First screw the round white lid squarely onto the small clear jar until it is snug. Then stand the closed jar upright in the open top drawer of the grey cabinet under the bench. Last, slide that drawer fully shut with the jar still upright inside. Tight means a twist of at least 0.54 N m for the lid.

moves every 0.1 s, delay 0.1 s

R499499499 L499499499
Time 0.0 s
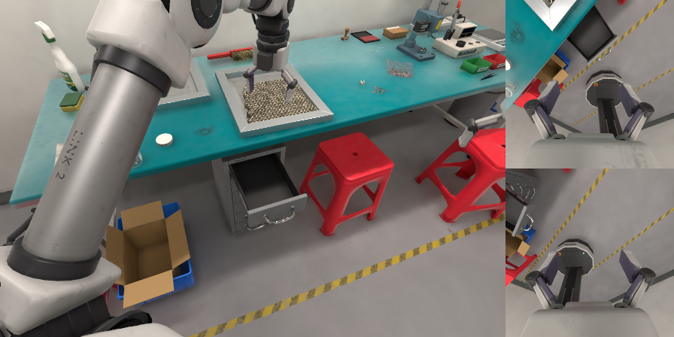C548 R622589346500600500590500457096e589515276 L509590398500600500590500457096e476515329

L492503500500498500500
L482508503500494500500
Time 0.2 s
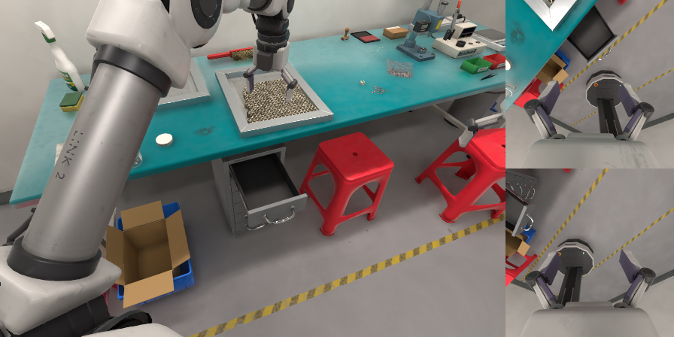C548 R622589346500600500590500457096e589515276 L509590399500600500591500458096e476515329

L469513507500490500500
L458517511500487500500
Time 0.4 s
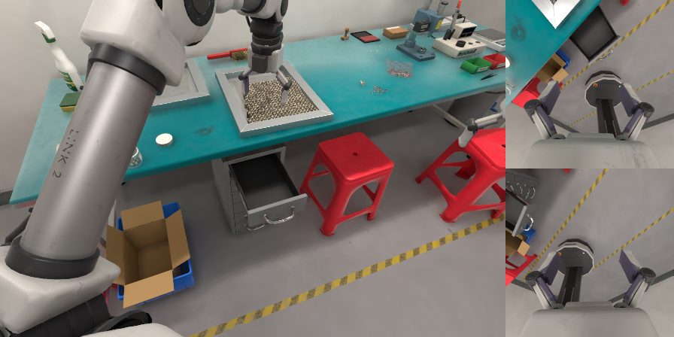C548 R621589346500600500590500457096e588515276 L505592400500600500593500462096e474515329

L452520512500485500500
L451521512501485500500
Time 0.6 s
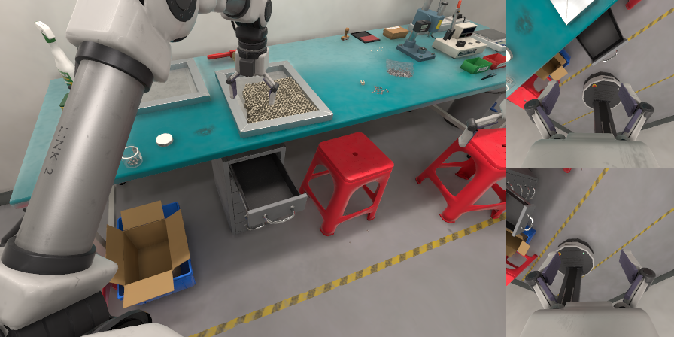C548 R622589346500600500590500457096e589515276 L496596402500600500596500471096e469516332

L451521512501485501500
L451521512500484501500
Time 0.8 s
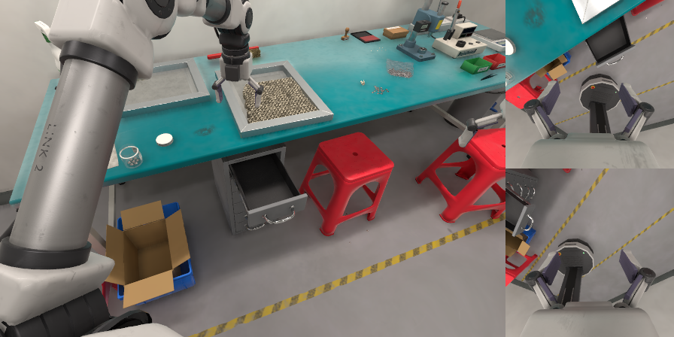C548 R622589346500600500590500457096e589515276 L484601405501600500599499484096e459517336

L451521512500484501500
L451520513501484501500
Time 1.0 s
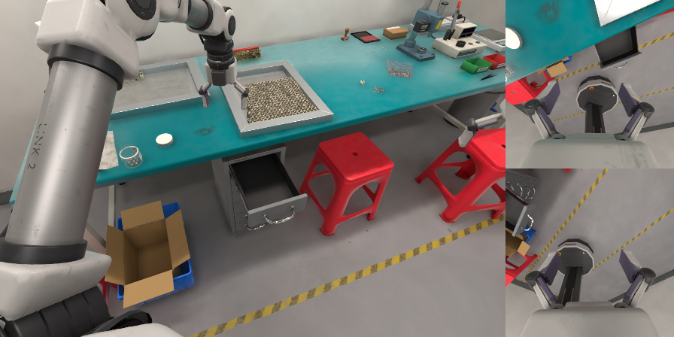C548 R622589346500600500590500457096e589515276 L477605407501600499600499493096e455519337

L452520513501485501500
L452520512501485501500
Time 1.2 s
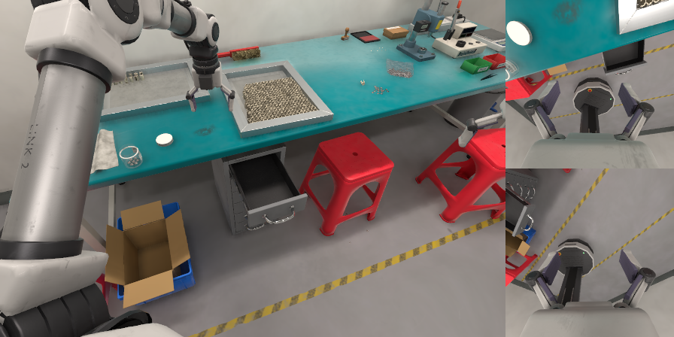C548 R622589346500600500590500457096e589515276 L467609410501600500600499504096e449521340

L451520512500484501500
L451519512500484501496
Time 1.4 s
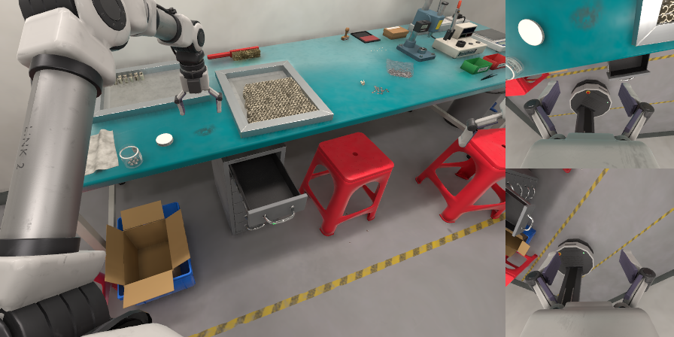C548 R622589346500600500590500457096e589515276 L457613413501600500599499514096e442525342

L451518513501485501500
L450516513501486501496
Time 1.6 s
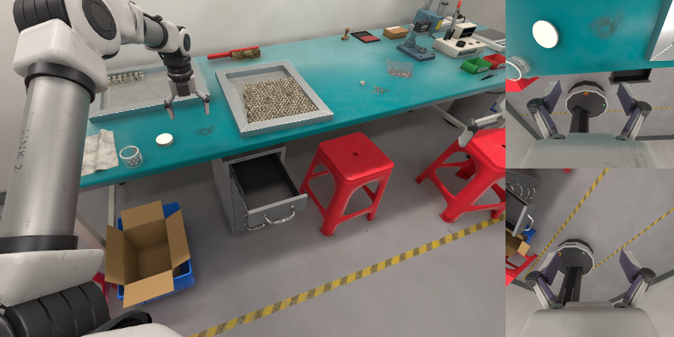C548 R622589346500600500590500457096e589515276 L447617416501600499597500525092e437529344

L449514513501487501500
L450512512501487501500
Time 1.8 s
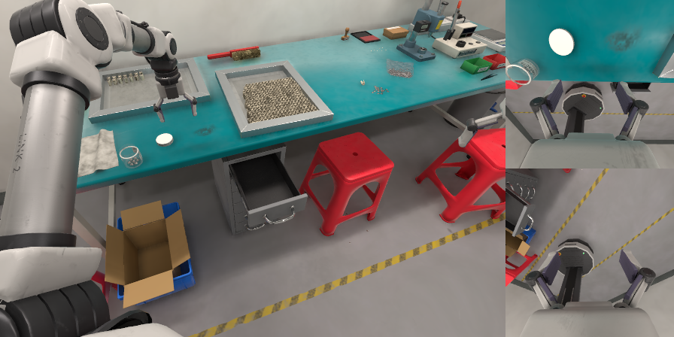C548 R622589346500600500590500457096e589515276 L437621418501600499594500534088e431534345

L455510511501488501500
R501500498 L463507509501491501500
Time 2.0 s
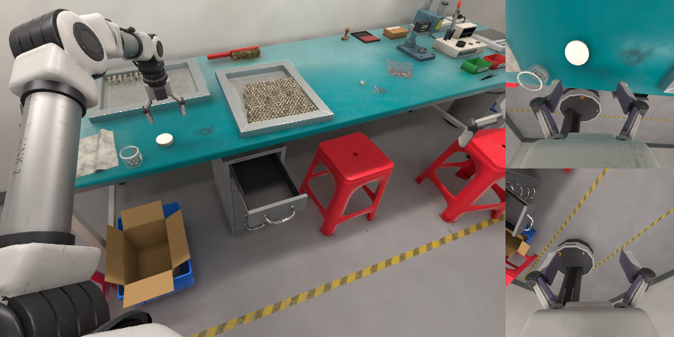C548 R622589346500600500590500457096e589515276 L425624422501600500590499544088e425541347

L476503505500494501500
L490500502501497501497
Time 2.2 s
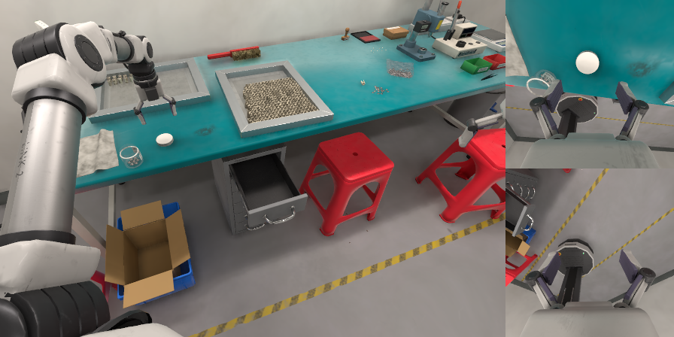C548 R622589346500600500590500457096e589515275 L420625423501600500588500548088e424544348

hold
hold
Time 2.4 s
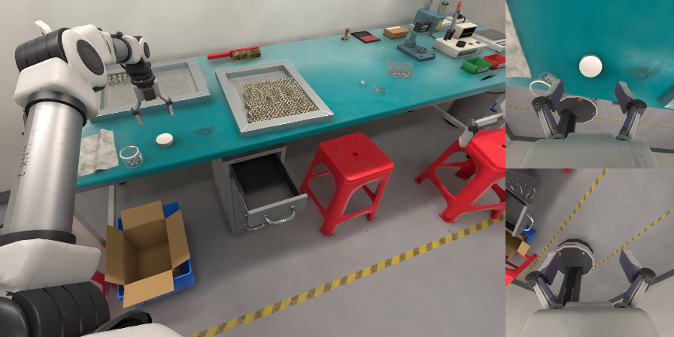C548 R622589346500600500590500457096e589515275 L419626423500600500587500549085e423546348

R500499498
hold
hold
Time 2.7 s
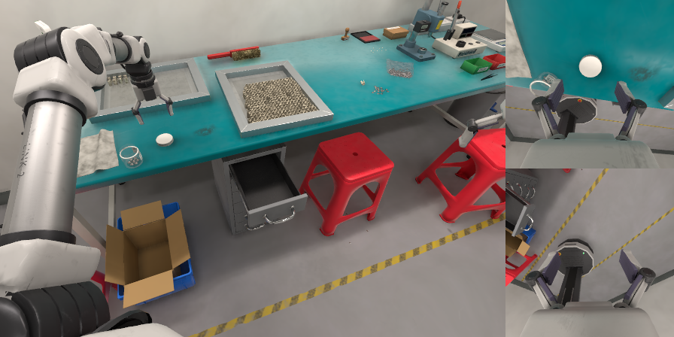C548 R622589346500600500590500457096e589515276 L419625424500600500587500549085e423545348

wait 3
L501497496
hold
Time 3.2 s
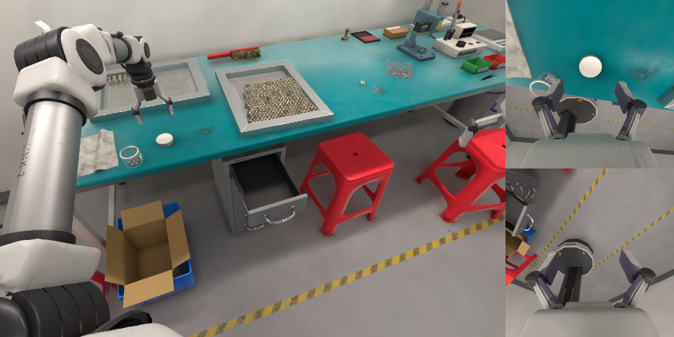C548 R622589346500600500590500457096e589515276 L419625424500600500587500549085e423545348

hold
hold
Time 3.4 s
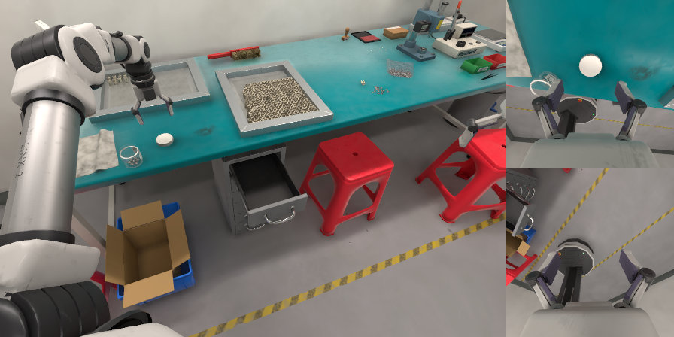C548 R622589346500600500590500457096e589515276 L419625423500600500587500549085e423544348

hold
R500504498e501508503 L501503498e504510503
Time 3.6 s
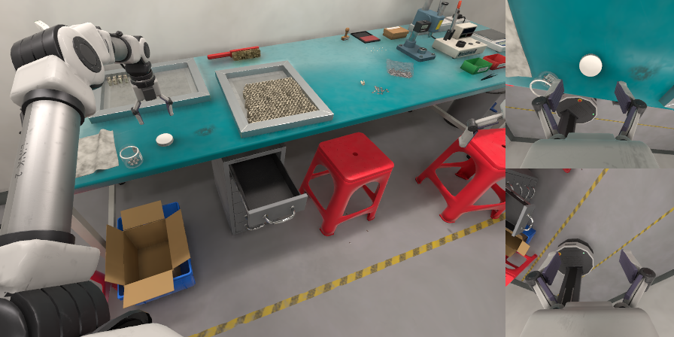C548 R622589346500600500590500457096e589515276 L419625423500600500587500549085e423544348

R500511498e501516503 L501510498e504518503
R500519498e501524503 L500518498e503526503
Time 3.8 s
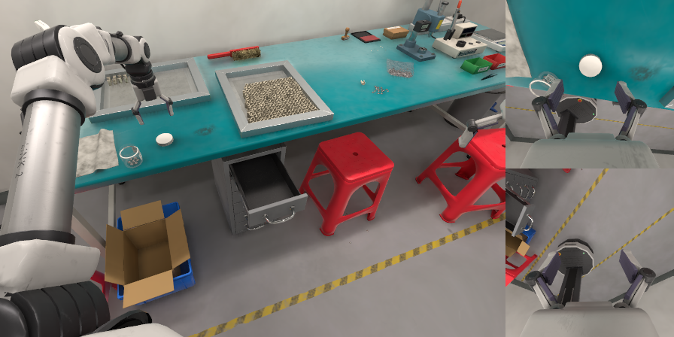C548 R622589346500600500590500457096e589515276 L419625423500600500587500549085e423544348

R501522499e501528503 L500521498e503528502
R501520499e501525503 L500519498e503525502
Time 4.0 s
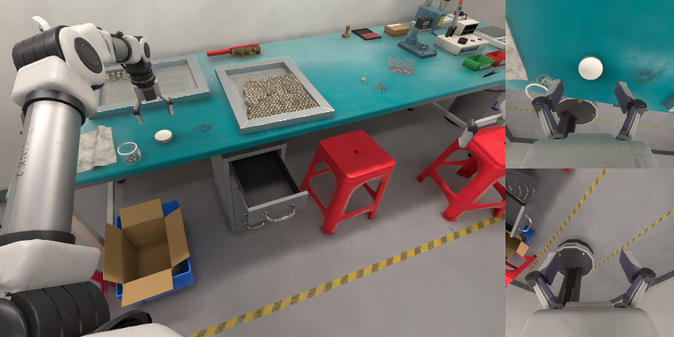C548 R622589345500600500590500457096e589514276 L419625423500600500587500549085e423543348

R500512498e501517503 L501511498500500500500e503518502
hold
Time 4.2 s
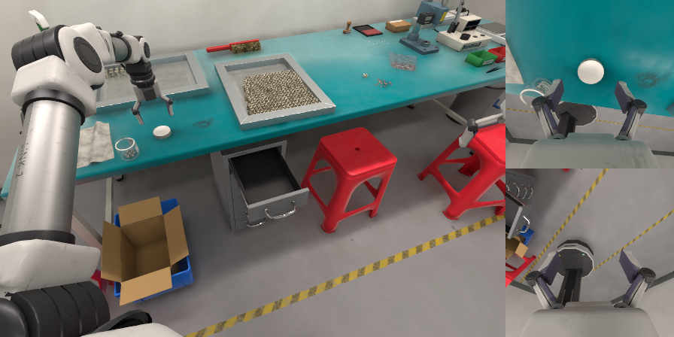C548 R622589345500600500590500457096e589515275 L419625423500600500587500549085e423544348

hold
hold
